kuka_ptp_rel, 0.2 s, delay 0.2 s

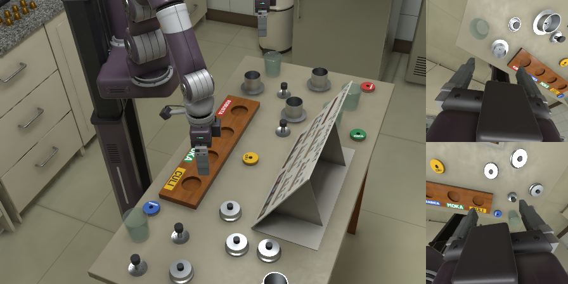R joints 60 19 14 110 0 37 -60, 239 -501 248, 0 0 -100, 0 -100 0, 94. L joints -8 13 18 112 0 38 8, 395 138 256, 0 0 -100, 0 -100 0, 94. Torso joints 828. Base. Camera 372 -1419 1137, -9 73 -67, 100 6 -7

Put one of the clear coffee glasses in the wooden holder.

R: PTP_REL {A1 0.06, A2 0.00, A3 0.00, A4 0.00, A5 0.03, A6 -0.01, A7 -0.08}
L: PTP_REL {A1 3.42, A2 5.88, A3 2.21, A4 -3.27, A5 -0.02, A6 -4.83, A7 -3.41}
